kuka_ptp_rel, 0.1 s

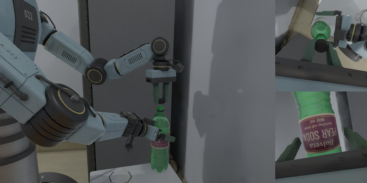R joints 41 2 -82 60 -26 -27 80, 532 115 593, 74 50 -45, -56 83 -1, 110. L joints 48 3 -28 74 24 -115 140, 526 113 743, 0 0 -100, -94 -35 0, 29. Torso joints 148. Camera 350 -578 917, 12 97 -19, 99 -12 0

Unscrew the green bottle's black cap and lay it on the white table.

R: PTP_REL {A1 -0.01, A2 0.08, A3 -0.03, A4 0.18, A5 0.05, A6 -0.09, A7 -0.04}
L: PTP_REL {A1 0.43, A2 0.43, A3 -0.74, A4 0.08, A5 1.04, A6 0.01, A7 0.64}
L: GRIP(0.0)
